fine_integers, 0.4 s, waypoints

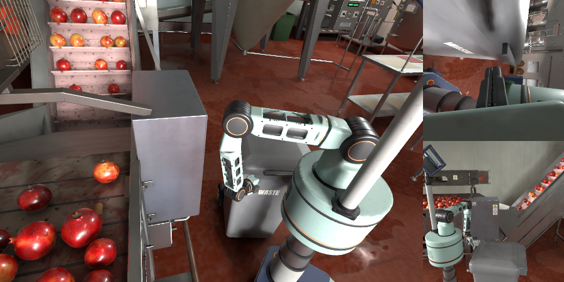R 302 -72 832, -29 -90 -33, -9 -32 94, 0. Camera 173 806 1710, 36 -70 -61, -86 -51 8
30207,-7158,83160,18899,-2783,-2173,0

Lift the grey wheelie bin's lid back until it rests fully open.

29079,-9726,82130,18902,-2814,-2182,0
